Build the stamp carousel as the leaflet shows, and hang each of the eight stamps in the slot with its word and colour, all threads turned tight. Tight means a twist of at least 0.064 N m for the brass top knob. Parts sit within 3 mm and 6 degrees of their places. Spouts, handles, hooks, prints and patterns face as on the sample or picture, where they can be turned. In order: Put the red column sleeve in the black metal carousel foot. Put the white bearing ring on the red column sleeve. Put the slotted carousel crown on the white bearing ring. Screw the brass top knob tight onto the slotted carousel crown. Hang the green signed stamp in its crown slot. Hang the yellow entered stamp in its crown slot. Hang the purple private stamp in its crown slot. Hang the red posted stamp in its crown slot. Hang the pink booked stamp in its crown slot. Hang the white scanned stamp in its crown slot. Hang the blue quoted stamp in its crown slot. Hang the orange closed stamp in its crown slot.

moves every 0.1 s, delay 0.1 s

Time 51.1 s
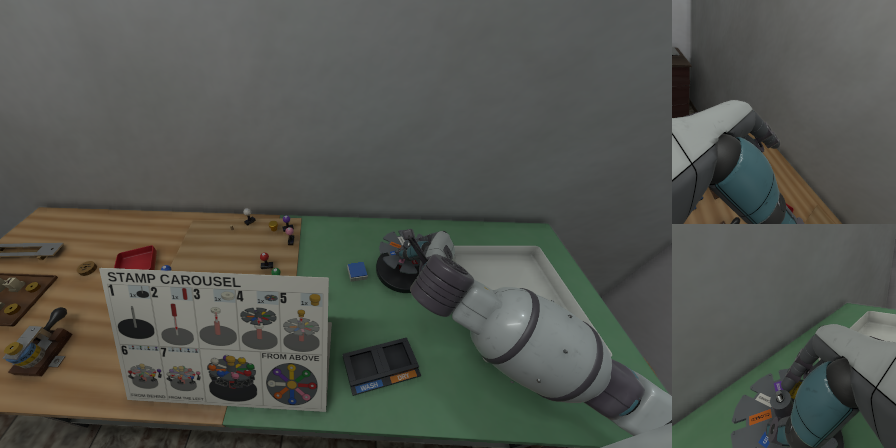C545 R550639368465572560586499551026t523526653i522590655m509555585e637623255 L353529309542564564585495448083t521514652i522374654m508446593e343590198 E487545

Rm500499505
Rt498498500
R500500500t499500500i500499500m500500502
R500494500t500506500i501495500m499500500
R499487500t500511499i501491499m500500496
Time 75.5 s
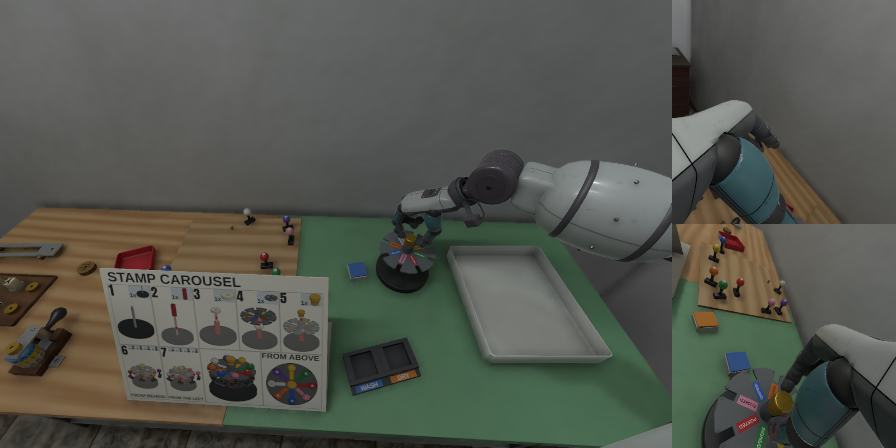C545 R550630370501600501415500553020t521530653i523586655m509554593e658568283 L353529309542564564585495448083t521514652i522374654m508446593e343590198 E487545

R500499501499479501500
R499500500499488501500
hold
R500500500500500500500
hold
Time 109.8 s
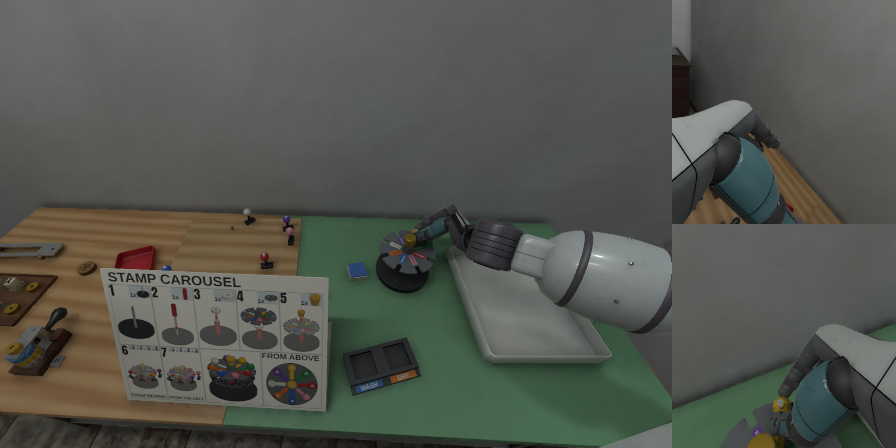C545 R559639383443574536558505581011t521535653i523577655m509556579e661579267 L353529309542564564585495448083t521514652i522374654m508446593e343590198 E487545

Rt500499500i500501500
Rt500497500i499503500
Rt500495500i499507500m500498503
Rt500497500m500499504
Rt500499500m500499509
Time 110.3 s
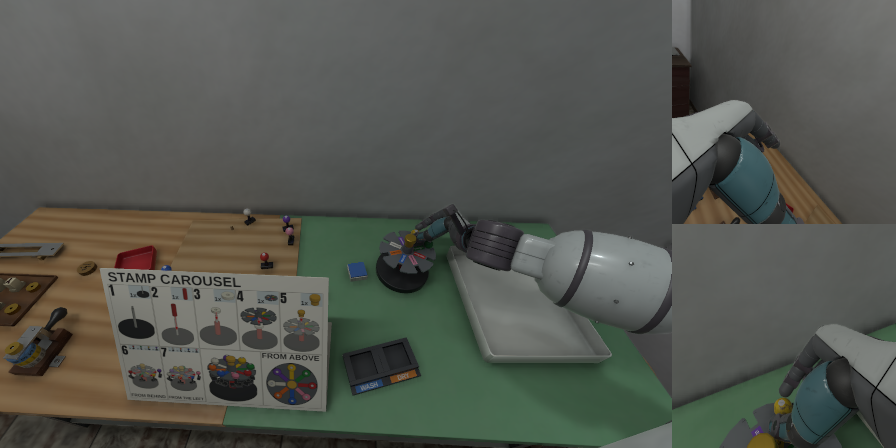C545 R559639383443574536558505581016t521531653i523581655m509556579e661579267 L353529309542564564585495448083t521514652i522374654m508446593e343590198 E487545

Rt501501500m500499509
Rt500501500m500498505
Rt500501500m500499504
R500497500m500500503
R500494500
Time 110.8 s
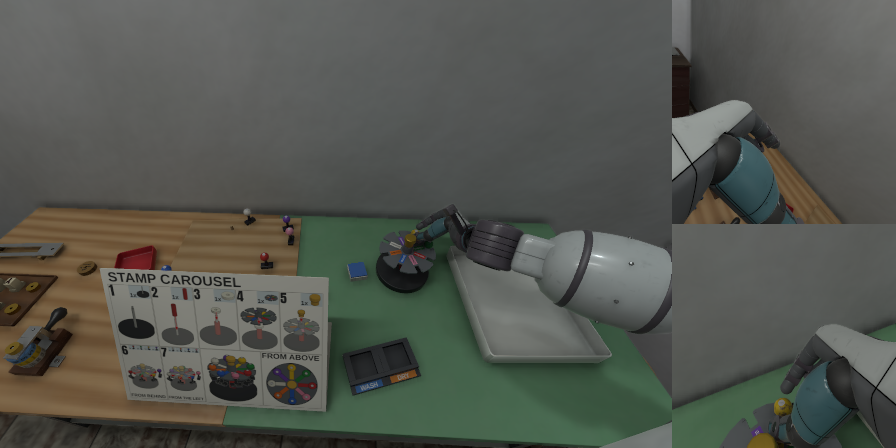C545 R559639383443574536558505581017t521531653i523585655m509553590e661579267 L353529309542564564585495448083t521514652i522374654m508446593e343590198 E487545

R500491500m499501502
R500492500
R499495500m500501501
hold
hold
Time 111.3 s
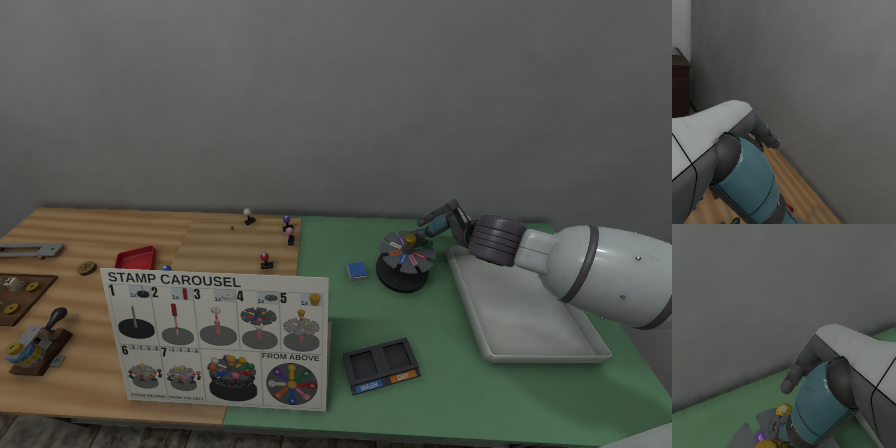C545 R559635383443574536558505581018t521531653i523585655m508554593e662577268 L353529309542564564585495448083t521514652i522374654m508446593e343590198 E487545

hold
R500494499t500497500i499503500
R500488499
R496482501500499499500t500497500
R490482503499498499500i500501500
R478488508499497498500
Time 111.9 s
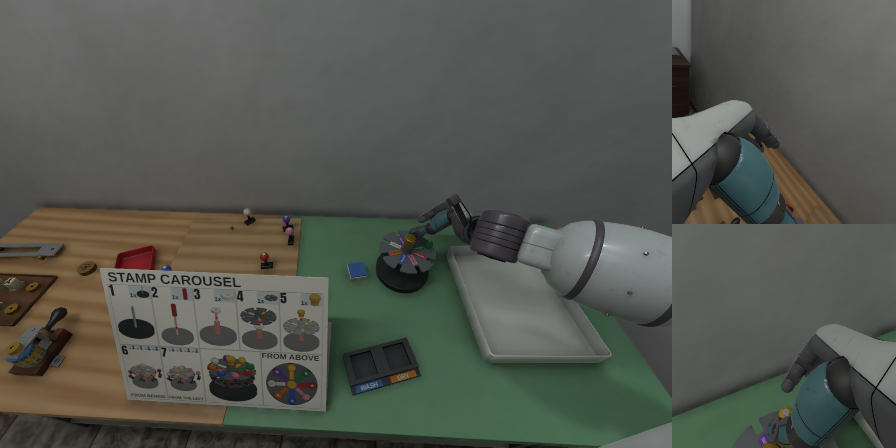C545 R558631383443574536558505582022t521528653i522588655m509554593e662576268 L353529309542564564585495448083t521514652i522374654m508446593e343590198 E487545

R465498512499495498500
R455505514499494497500e470542528
R451506516499494496500e465540533
R449505516499494496500e461537534
R449505516499494496500e459533533
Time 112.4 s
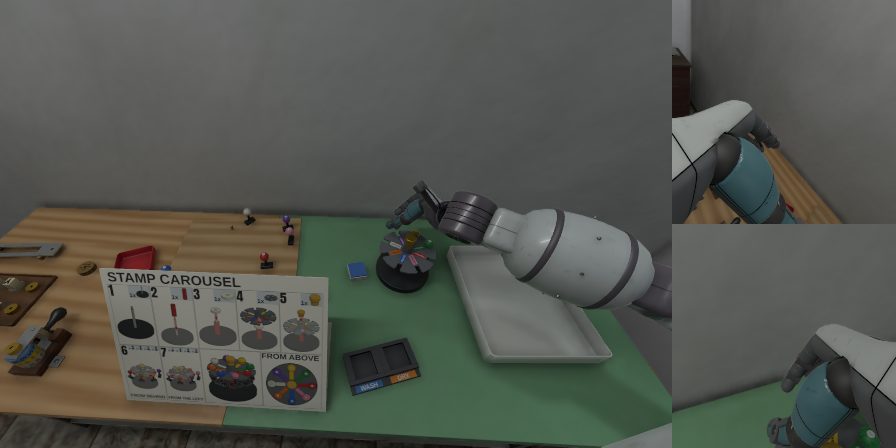C545 R540629388444578529550504586023t521528653i522588655m509554593e650591280 L354529309542564564586495448083t521514652i522374654m508446593e342590198 E487545

R449505516499493496500e458528532
R449506516499493496500e458524532
R449506516499494497500e457520531
R449507516499494497500e457517530
R450505516500494496500e456513529
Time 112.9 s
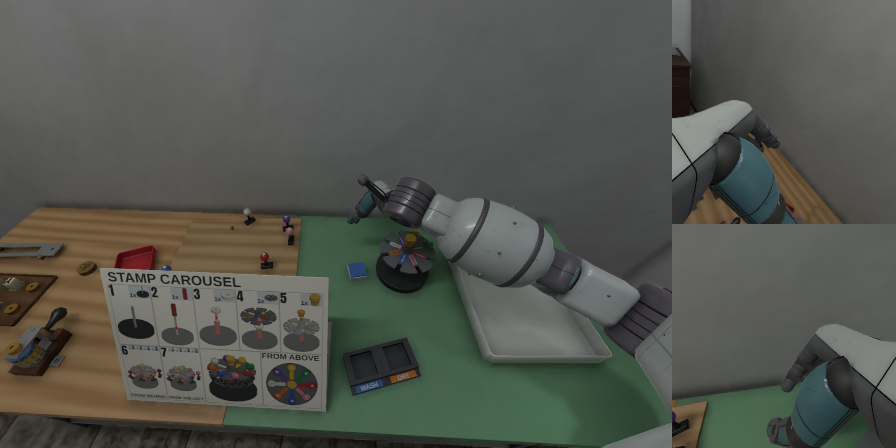C545 R513633396447582520540503592023t521528653i522588655m509554593e628606297 L353529309542564564586495448083t521514652i522374654m508446593e343590198 E487545

R450505516499494496500e455510528
R449505516499494497500e455507527
R449506516499493497500
R449507515499493496500
R451505515500494496500
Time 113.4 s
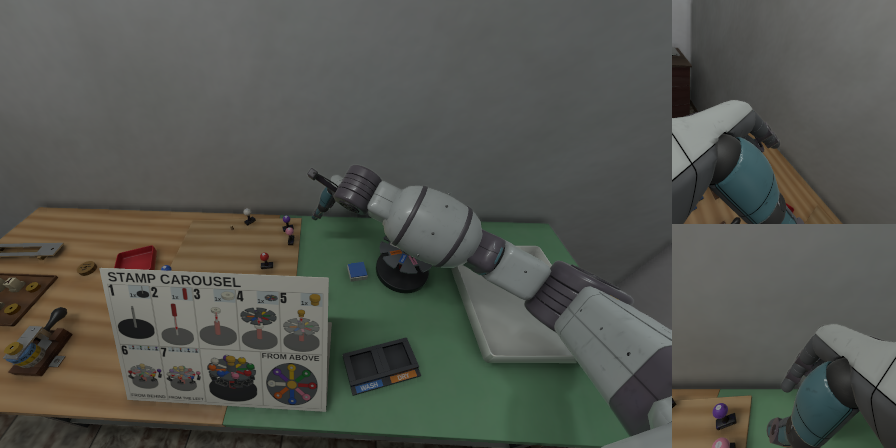C545 R486636405450586512529503596023t521528653i522588655m509554593e604610312 L353529309542564564586495448083t521514652i522374654m508446593e343590198 E487545

R458508513500495497500e461500518
R467512510500496498500e471499512
R481514506
R491513502500499500500
R498509500
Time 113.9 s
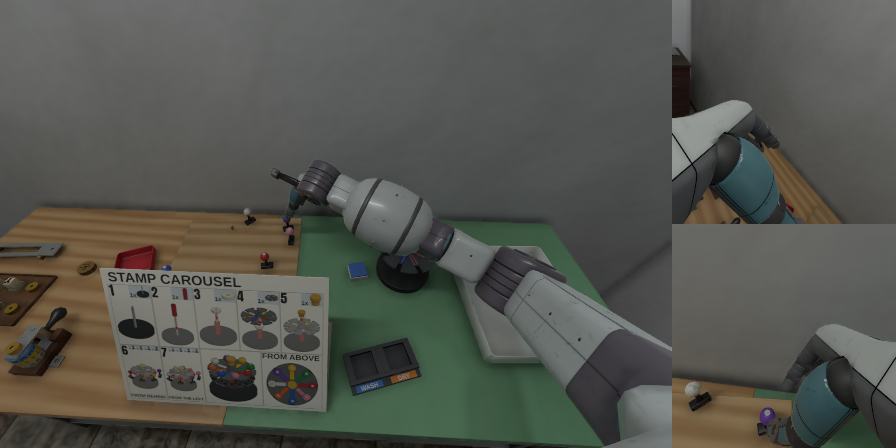C545 R467641410454589507520502598023t521528653i522588655m509554593e586611321 L354529309542564564586495448083t521514652i522374654m508446593e343590198 E487545

hold
hold
hold
R499499500499505498500
R497499499498510495500
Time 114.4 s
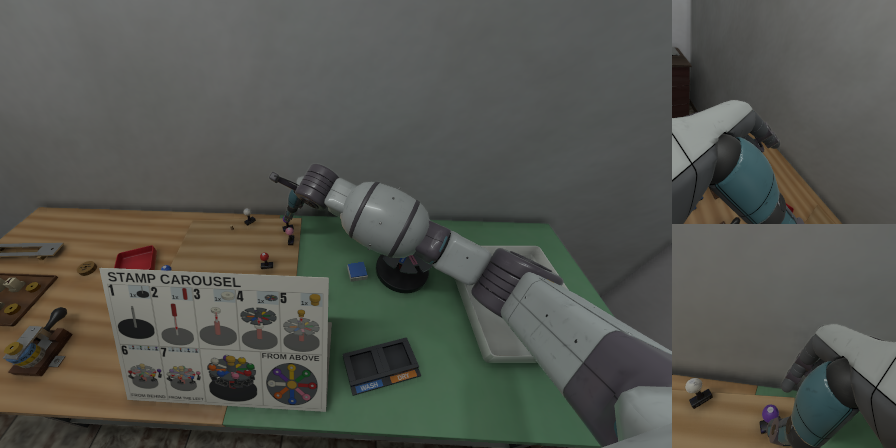C545 R466643411454589507520502598023t521528653i522588655m509554593e585612320 L353529309542564564585495448083t521514652i522374654m508446593e343590198 E487545

R494499498497515491500
R492499498496519489500
R491498498496522487500e453493514
R491498498496522487500
R493497498497518489500
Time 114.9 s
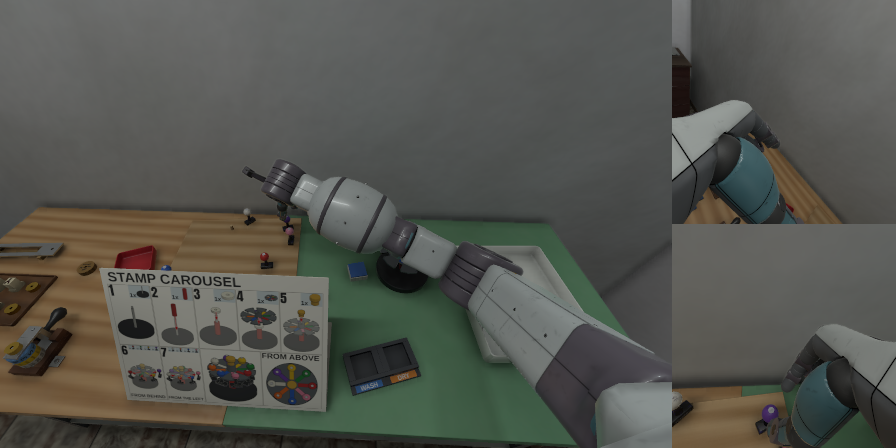C545 R464642410473595513550502587023t521528653i522588655m509554593e569611325 L354529309542564564586495448083t521514652i522374654m508446593e343590198 E487545

R495498498498513492500
R498500499498507495500
hold
hold
hold
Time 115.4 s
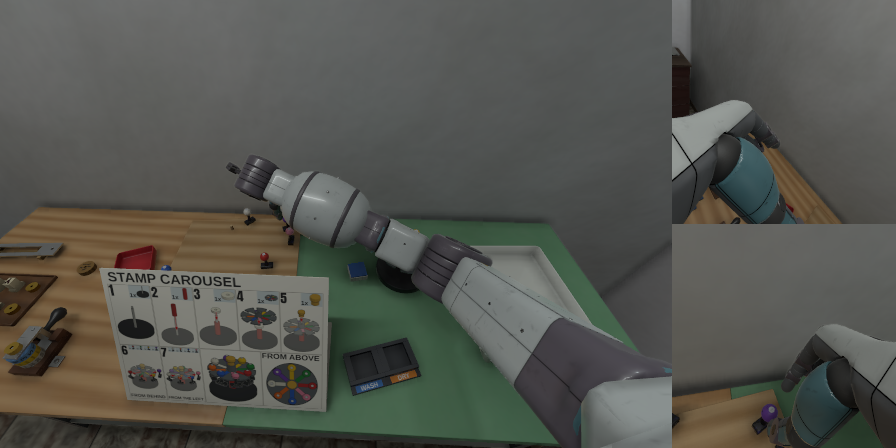C545 R463642410484598513563500578023t521528653i522588655m509554593e556608328 L353529309542564564585495448083t521514652i522374654m508446593e343590198 E487545

R498509501t500502500i500497500
R497517502t500505500i500494500
R496523502t500505500
R496519503501500500500t500505500i501494500e497503498
R498513501t500504500i501494500
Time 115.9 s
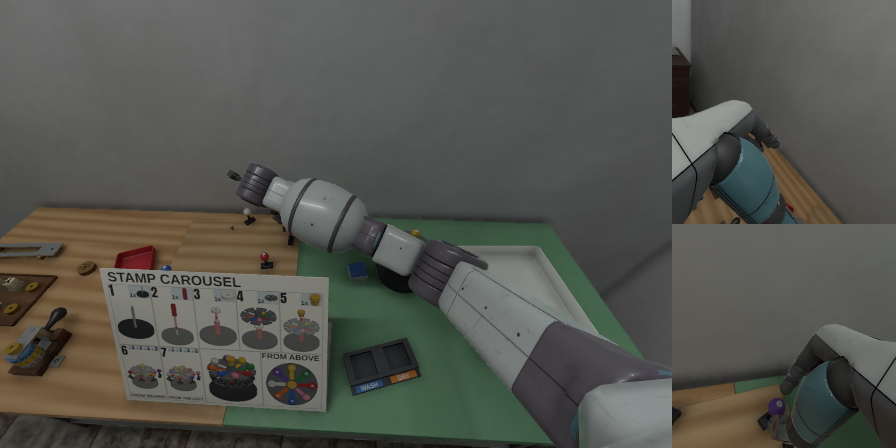C545 R461647410484598513563500578016t521532653i523583655m509554593e554610326 L353529309542564564585495448083t521514652i522374654m508446593e343590198 E487545

Rt500504500i501494500
Rt500504500i501494500
R501500500t500501499i500497499
Rt501505499i501494498m500500498
R500500500t501510498i501491497m500499496
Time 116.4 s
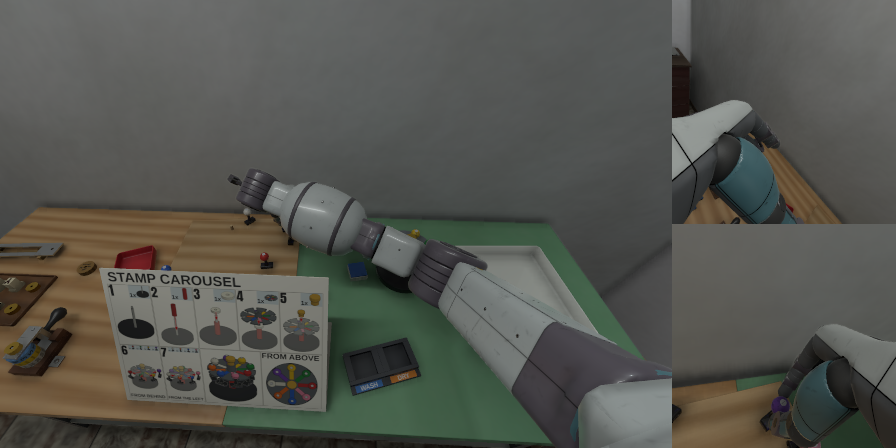C545 R461651411484598514563499578010t521535653i524577655m509554593e554610326 L353529309542564564585495448083t521514652i522374654m508446593e343590198 E487545

R500494500t501511497i501491497
R501486500t501511497i501490497m500500496
R505477500t501511497m500500496
R513474498m500500496
R528480495500501500500m500500496e526496502
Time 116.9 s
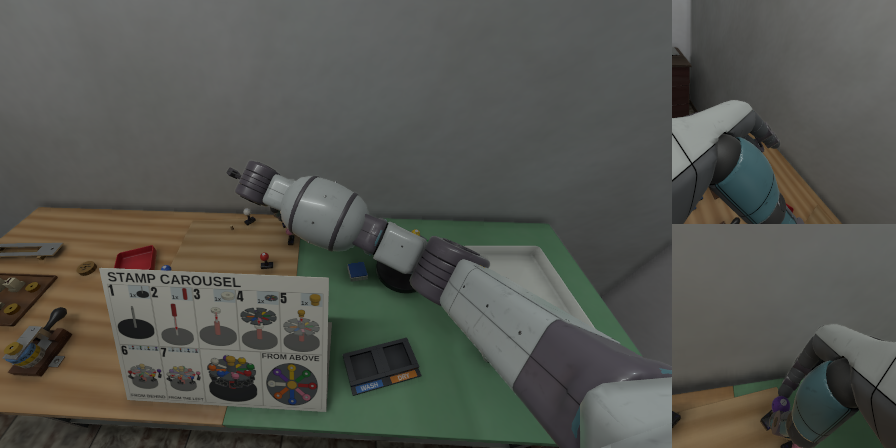C545 R463644410484598514563499578008t521536653i524576655m509554587e555609327 L354529309543564564585495448083t521514652i522374654m508446593e343590198 E487545

R541489493e538500497
R551496491499501500500m500500496e547503493
R555497490499501500500e549503490
R556498490500502499500m500500497e550502488
R555496491m500501498e550500487
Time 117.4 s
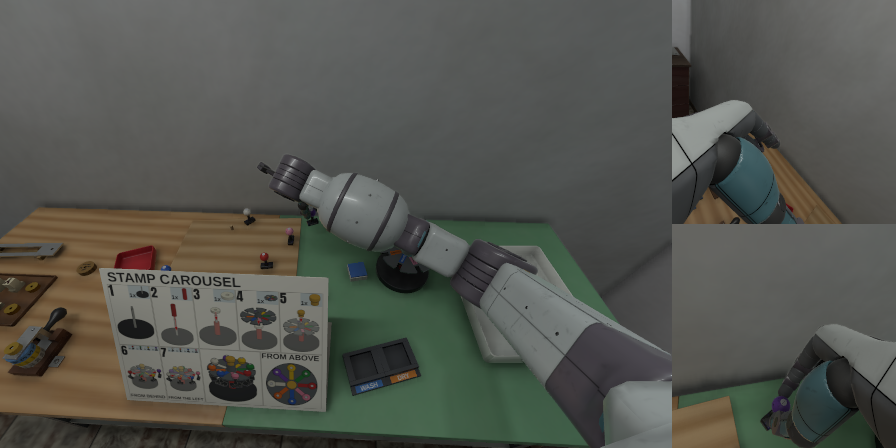C545 R486639406484598514564499576008t521536653i524576655m509554581e575610324 L353529309543564564585495448083t521514652i522374654m508446593e343590198 E487545

R555497490499501500500e550498485
R555496490499501500500m500502498e549496483
R555496490499502500500e548494482
R555498490e548493480
R555498490e548490478
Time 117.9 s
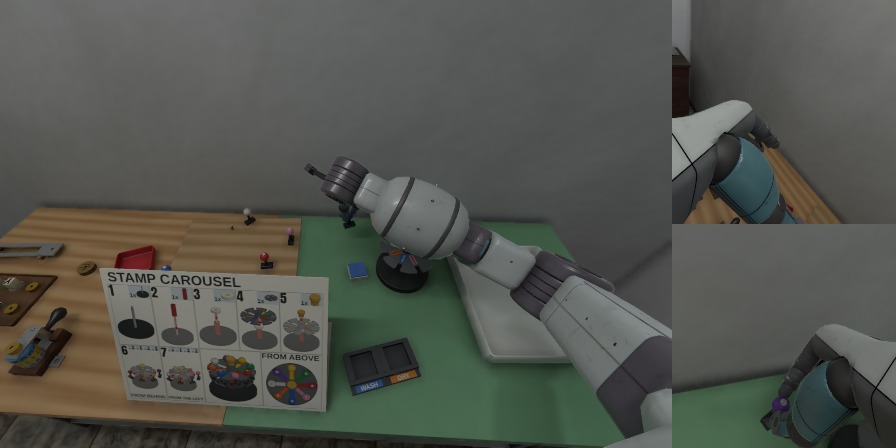C545 R515637401484598515567499575010t521536653i524576655m509556578e601608316 L353529309543564564585495448083t521514652i522374654m508446593e343590198 E487545

R554496488500501500500e547488477
R550497485e544487476
R544499484499501499500e539488477
R532499488e528489483
R519500491
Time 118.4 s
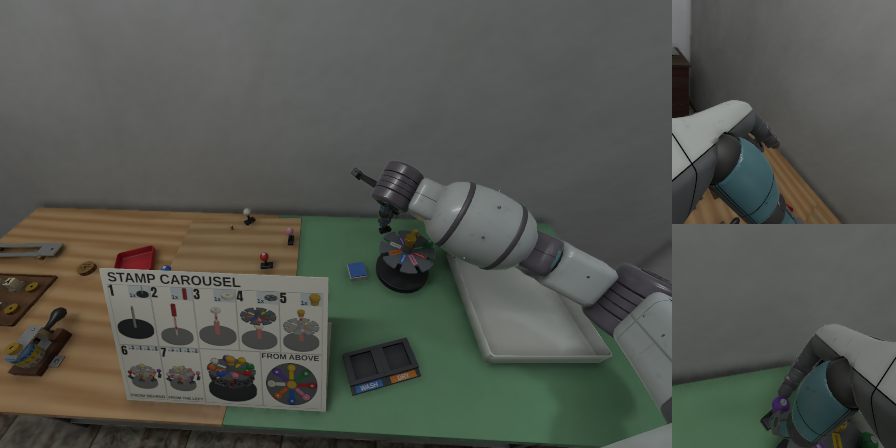C545 R541636394485598515568499574010t521536653i524576655m509556578e625602304 L353529309543564564585495448083t521514652i522374654m508446593e343590198 E487545

R508501496500501500500
R502500499
hold
hold
R503500494499503501500
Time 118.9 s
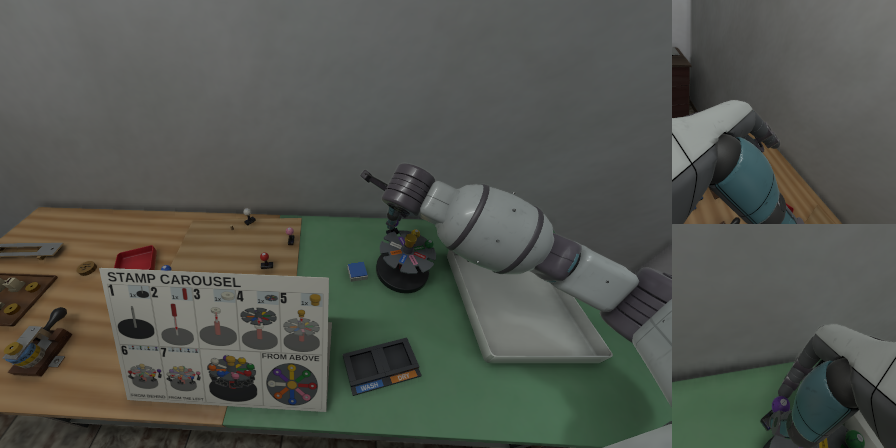C545 R544636392485598515568499573010t521536653i524576655m509556578e630601300 L353529309542564564585495448083t521514652i522374654m508446593e343590198 E487545

R505500488498506501500
R506500484498505501500
R504500483499501500500
R499501486500492500500
R494501491500483500500
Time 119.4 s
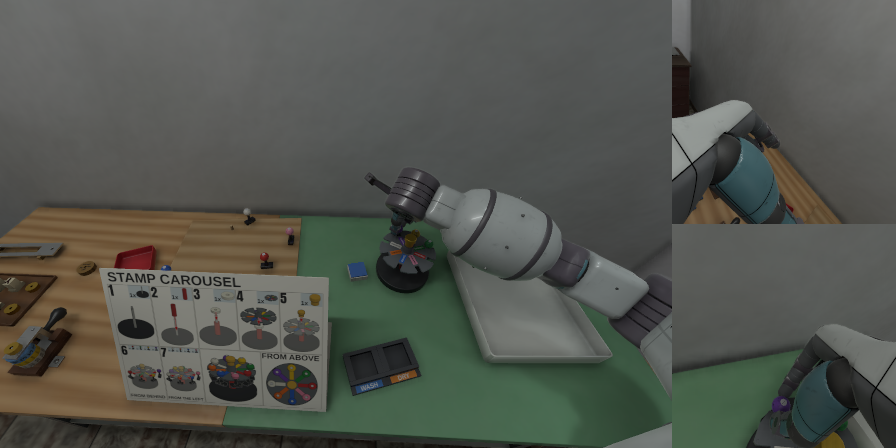C545 R546636385484598514571502570010t521536653i524576655m509556578e632601298 L353529309543564564585495448083t521514652i522374654m508446593e343590198 E487545

R491501494500477500500e520483491
R490500495500475500500
R489499494500473500500t503511498
R489499493499473501500
R490499492499473501500
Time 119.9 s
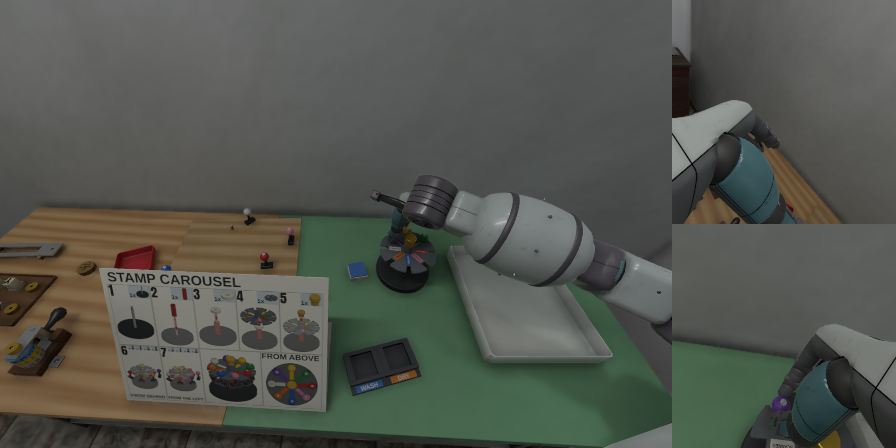C545 R541637381481598506536501593010t522536653i524576655m509556578e641594293 L353529309543564564585495448083t521514652i522374654m508446593e343590198 E487545

R492499492500475501500
R494500494500481502500
R497502496500488502500
hold
hold
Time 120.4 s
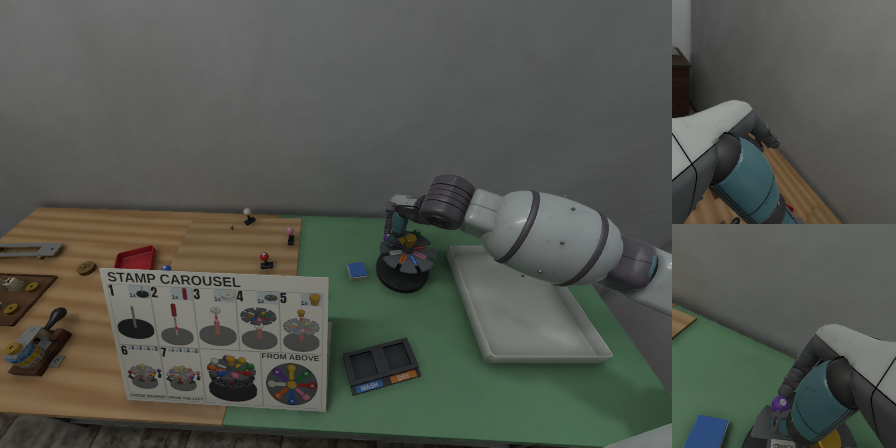C545 R538637378479598499503502600010t522536653i524576655m509556578e647588289 L353529309542564564585495448083t521514652i522374654m508446593e343590198 E487545

hold
R500500500500500500500t501506499i501495499
Rt500499500i500499500
Ri500501500
hold
Rt500499500i500501500
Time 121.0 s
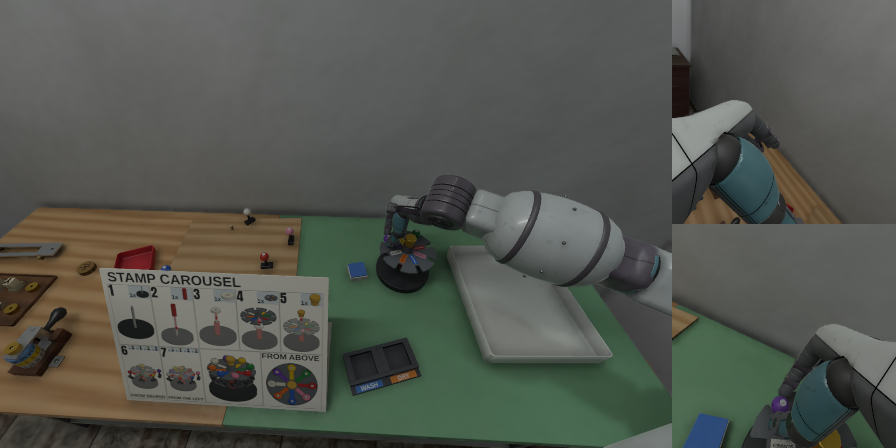C545 R538637378479598499503502600012t522534654i524577655m509556578e647587289 L354529309542564564585495448083t521514652i522374654m508446593e343590198 E487545

Ri500501500
Rt500495500i499505500m500500501
Rt500493500i499509500m500499506
Rt500495500i499508500m500498509
Rm500498509
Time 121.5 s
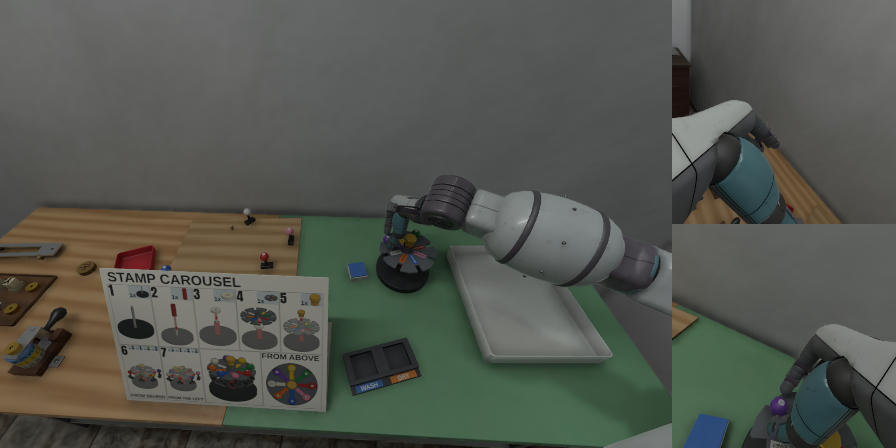C545 R538637378479598499503502600021t522529654i523585655m509555582e647587289 L353529309542564564585495448083t521514652i522374654m508446593e343590198 E487545

Ri500502500m499500507
Rm500499504
Rm500500503
Rm500500502
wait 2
R500497500
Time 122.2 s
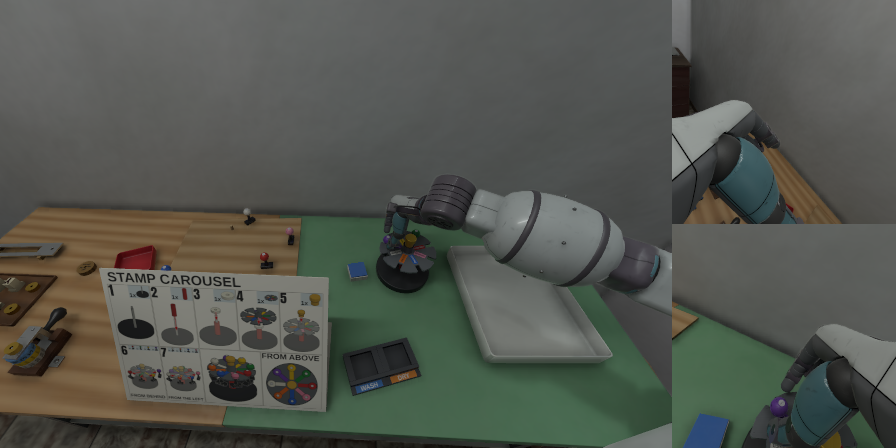C545 R538637378479598499503502600023t522528654i523588655m509554592e647587289 L353529309542564564585495448083t521514652i522374654m508446593e343590198 E487545

R499491500
R499483500e501491504
R498475500
R492475500500499502500
R482486500499497504500
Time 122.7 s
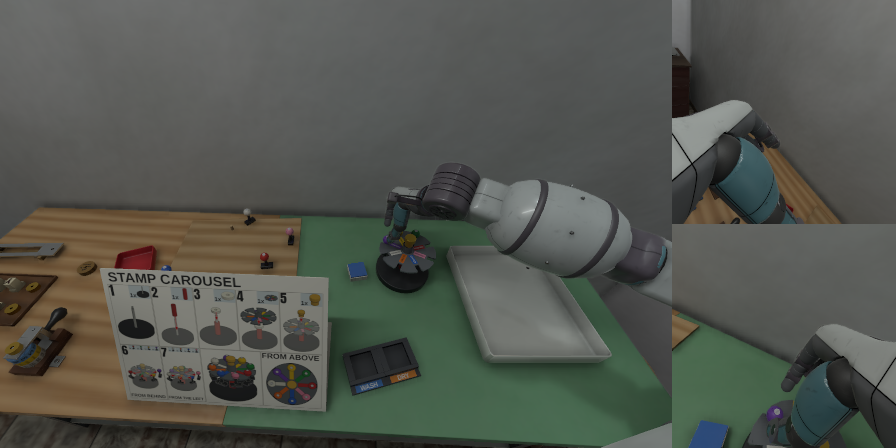C545 R537629378479598499503501600023t522528654i523588655m509554592e647585290 L353529310542564564585495448083t521514652i522374654m508446593e343590198 E487545

R470497500499496506500
R459505500498495507500
R452510499498494509500
R449510499498494510500e474524515
R449510499498494510500e473523514
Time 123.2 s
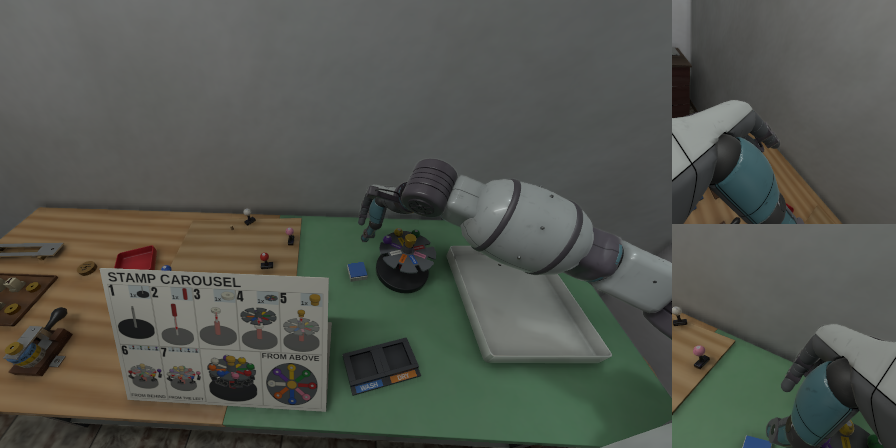C545 R517630377467594494494504600023t522528654i523588655m509554592e639592296 L353529309542564564586495448083t521514652i522374654m508446593e343590198 E487545

R449508500499494510500e472523513
R449508500499494510500e471523510
R449510499499494510500e470523509
R449510499499494510500
R449511499498494510500
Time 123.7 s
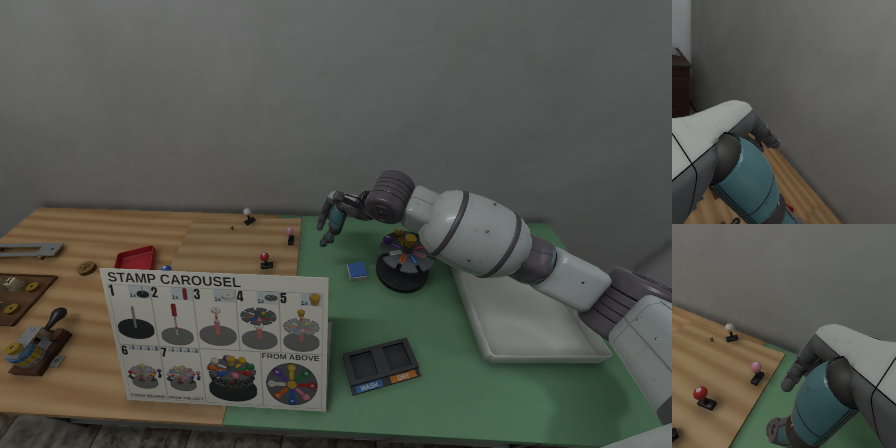C545 R489634377452587487482505598023t522528654i523588655m509554592e624604303 L353529309542564564586495448083t521514652i522374654m508446593e343590198 E487545

R449510499498494511500
R450510500499494511500
R454512500499495509500e469517506
R460514499499496508500
R472515498499497506500
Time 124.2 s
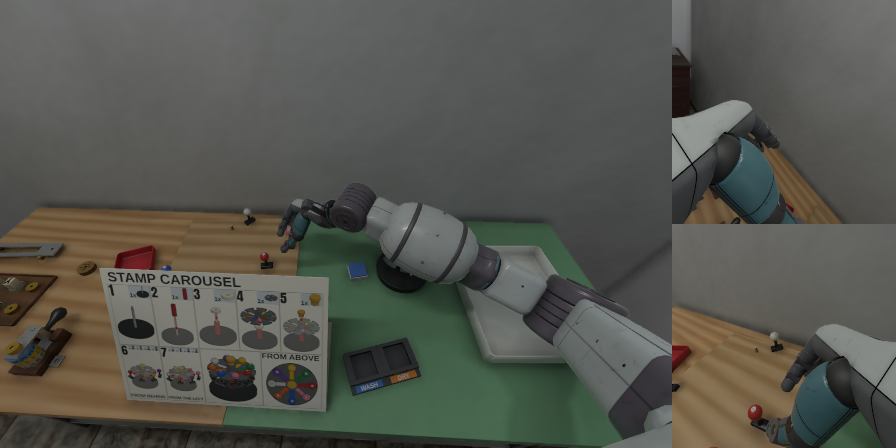C545 R463639376440577478470504595023t522528654i523588655m509554592e606615307 L354529309542564564586495448083t521514652i522374654m508446593e343590198 E487545

R485515497
R494510499
R498505499501500501500
hold
hold
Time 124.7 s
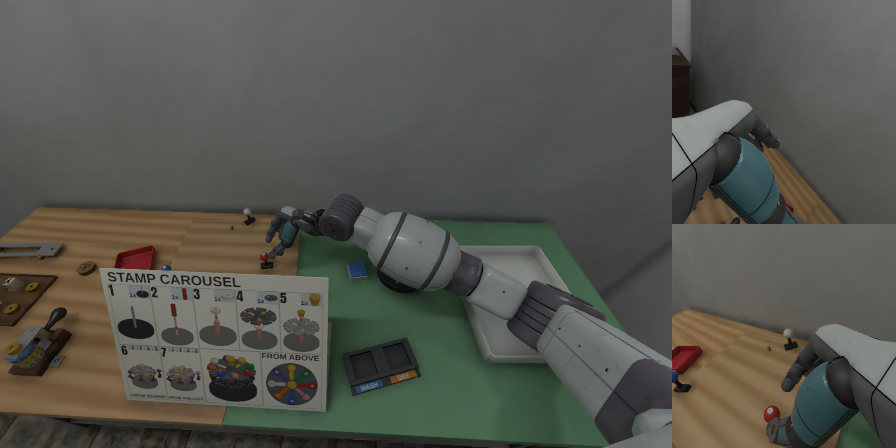C545 R456644375438575477468503595023t522528654i523588655m509554592e600619307 L353529309542564564585495448083t521514652i522374654m508446593e343590198 E487545

hold
R495508498499500500500t500504500i500496500
R489515496t499506500i500494500
R486519495i500494500
R487517496t500505500i501494500
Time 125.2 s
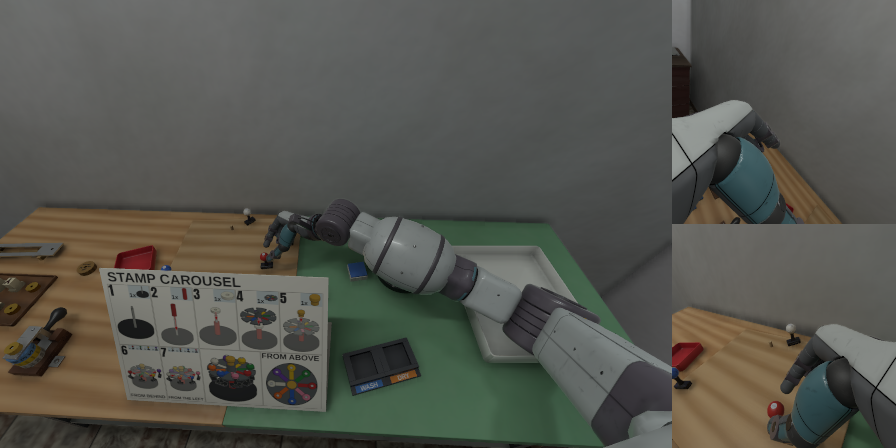C545 R454648374437574476468504595017t521532654i523584655m509554592e598621306 L353529309542564564585495448083t521514652i522374654m508446593e343590198 E487545

R492511497t501505500i501494500
Rt501505500i501494500
Rt500501500i500498500
Rt500504498i500495498
Rt500508497i501491497m500500497
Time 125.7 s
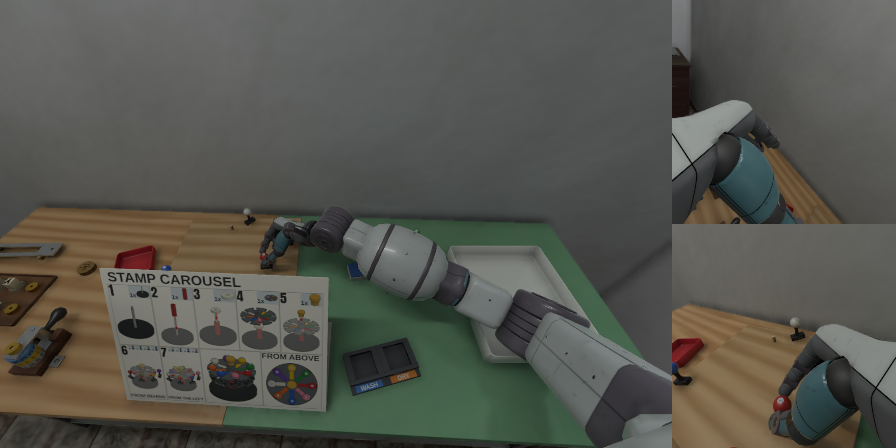C545 R451652373437574476468503595011t521535654i523579656m509554592e595623305 L353529309542564564585495448083t521514652i522374654m508446593e343590198 E487545

R500499500t501511497i502489497m500500496
R500494500m500500496
R501486500500501500500m500500496
R505478501500503500500m500500496e506494504
R513475503500505500500i501491497m500500496
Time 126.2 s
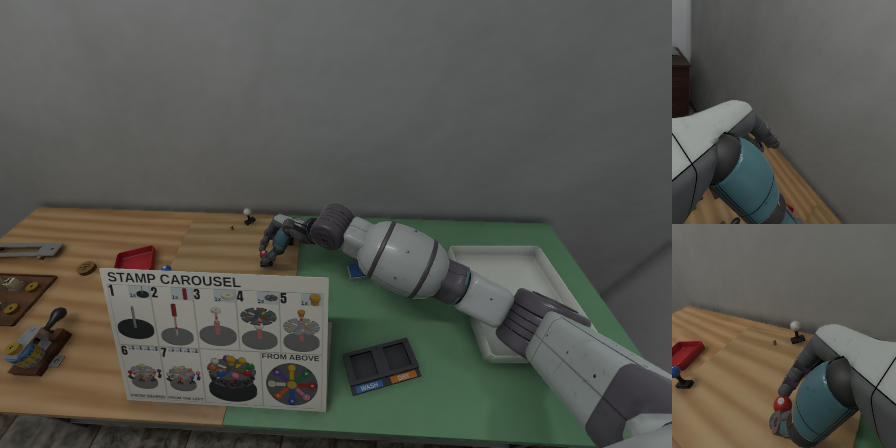C545 R451648373437574477469503595009t521536653i524577655m509554587e595623305 L353529309542564564585495448083t521514652i522374654m508446593e343590198 E487545

R527480507500508500500
R539489511500512500500m500500496
R549496513500514500500
R552498513500515500500m500500497e532498478
R554498514500516500500m500501498e532497478
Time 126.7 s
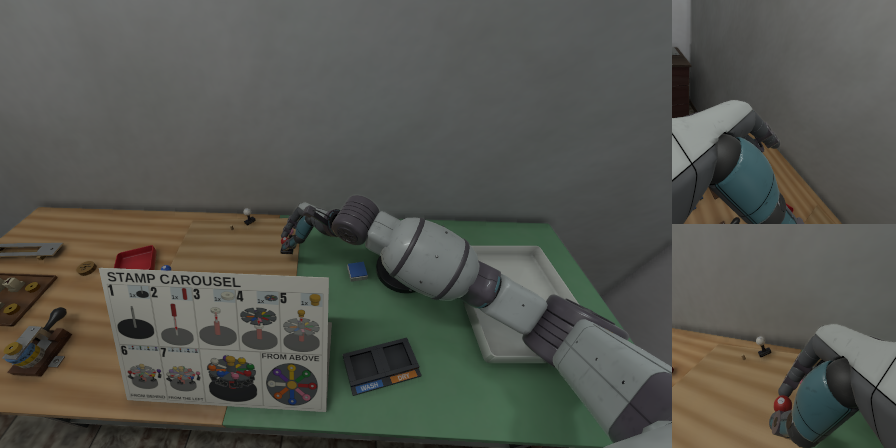C545 R469641379434574489488503599009t521536653i524577654m509554581e606621300 L353529309543564564585495448083t521514652i522374654m508446593e343590198 E487545

R553497514500516500500e529497478
R553498514500516500500e527497478
R553497515500516500500e524496480
R552498514500516499500e523496480
R552498514500517499500e521496482
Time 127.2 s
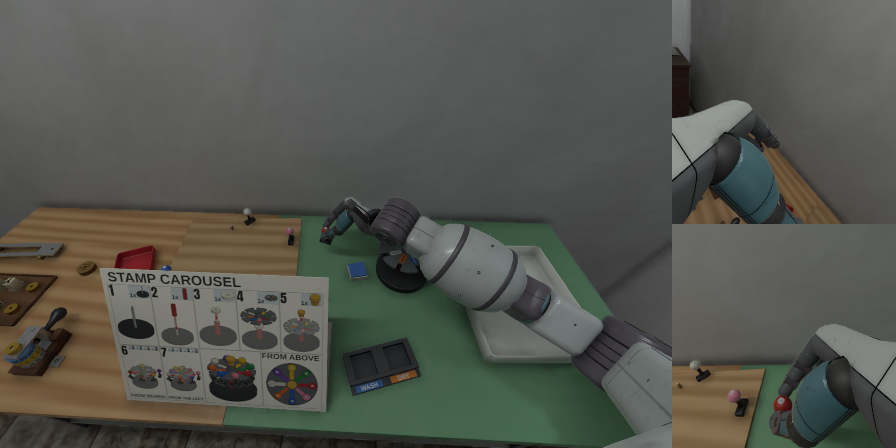C545 R498639387433574509517504599010t521536653i524577654m509555579e621620289 L353529309543564564585495448083t521514652i522374654m508446593e343590198 E487545

R553498515500517500500
R553499515500516500500
R553498515500516499500e516494485
R552498514500516499500e515493486
R553498513500517499500e515494486
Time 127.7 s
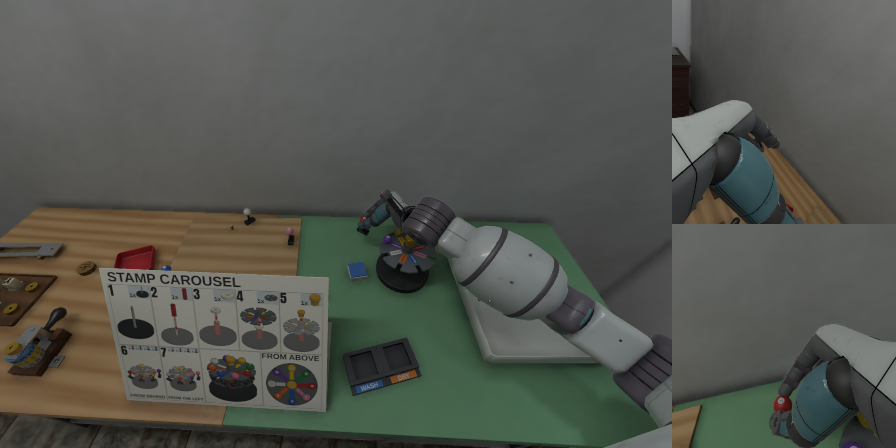C545 R526638395439574527545504589010t521536653i524577654m509555579e632617279 L353529309543564564585495448083t521514652i522374654m508446593e343590198 E487545

R553499510500517500500e514494485
R553500505500517500500e515494483
R553500500500517499500e516493481
R553501491499517499500
R551500483499517499500
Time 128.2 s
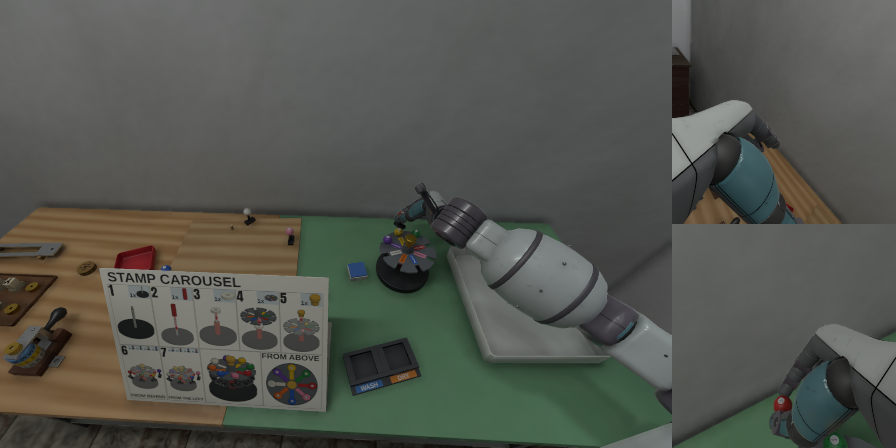C545 R554637398449574544569504572010t521536653i524577654m509555579e640613271 L353529309543564564585495448083t521514652i522374654m508446593e343590198 E487545

R546501473500517499500
R538501464500517499500e516494469
R523502458500515500500e511498472
R509501458500513500500e503505477
R499502467499509499500e496510485
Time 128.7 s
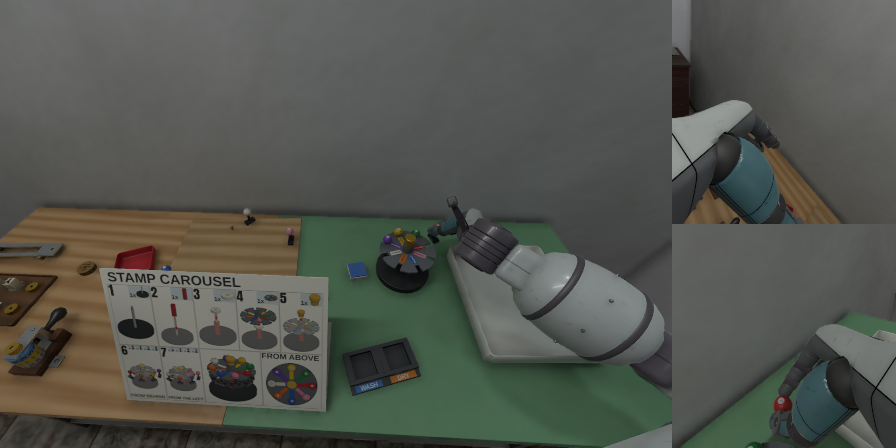C545 R574637382464574557586504550010t521536653i524577654m509555579e649609255 L353529309543564564585495448083t521514652i522374654m508446593e343590198 E487545

R495501480499506499500e494509493
R496503491
hold
hold
hold
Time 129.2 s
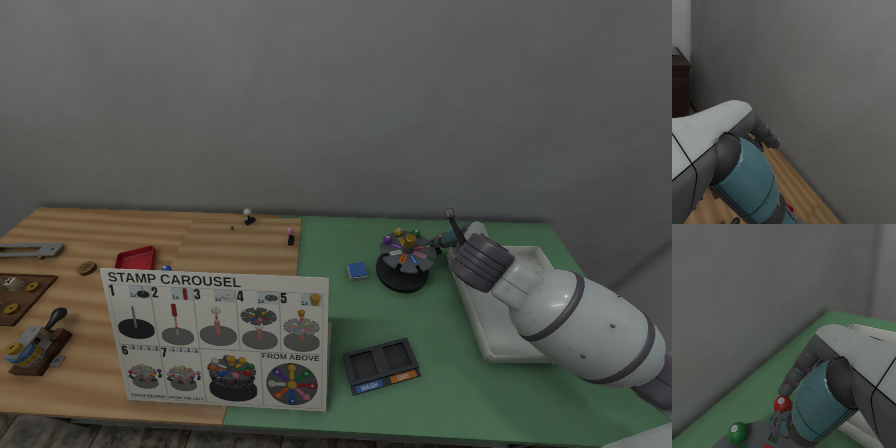C545 R573638374469574559590504543010t521536653i524577654m509555579e647613251 L353530309542564564585495448083t521514652i522374654m508446593e343590198 E487545

R494499498
R489498496499499500500
R484498495
R484500496
R486503496
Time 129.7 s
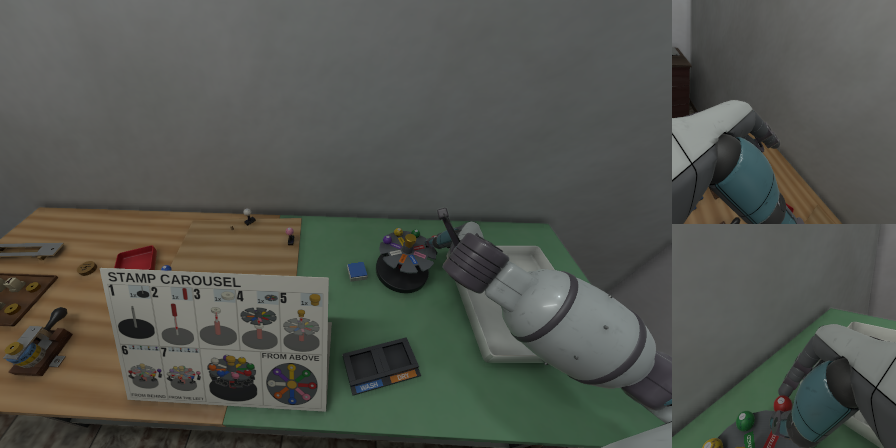C545 R568637373468575558590504544010t521536653i524577654m509555579e645615252 L353529309542564564585495448083t521514652i522374654m508446593e343590198 E487545

R491504498e496505502
R495503499
hold
R500501499500499501500
hold
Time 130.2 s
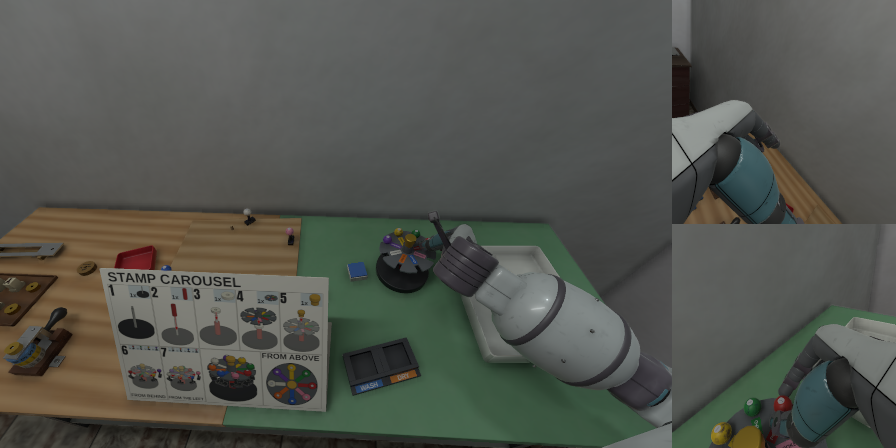C545 R565638372468575558590504544010t521536653i524577654m509555579e642618253 L353529309542564564585495448083t521514652i522374654m508446593e343590198 E487545

R500500500
hold
Rt502507499i500494499m500501499
Rt502505499i500497499m500501500
Rt501502500i500498500m500500501
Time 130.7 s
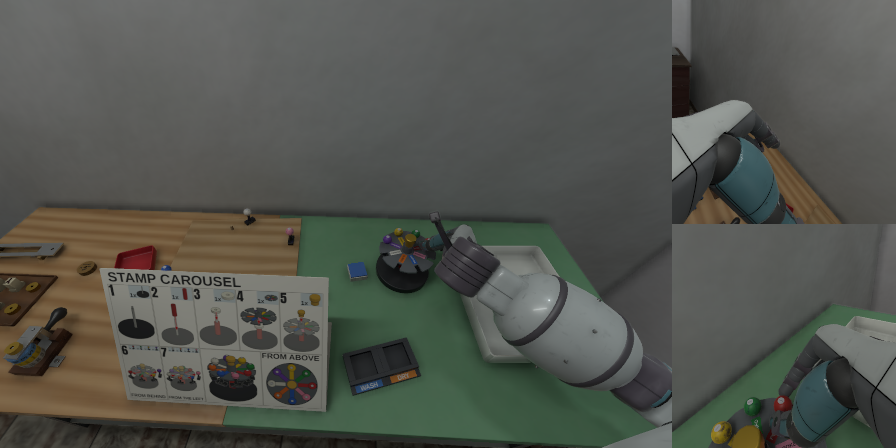C545 R565639372467575558589505545010t522537653i523578655m509556579e643617253 L353529309542564564585495448083t521514652i522374654m508446593e343590198 E487545

Rt499500500i500499500m500499501
Rt499499500i500499500m500499500
Ri500500499
Rt500499499
Rt500499500i500501500
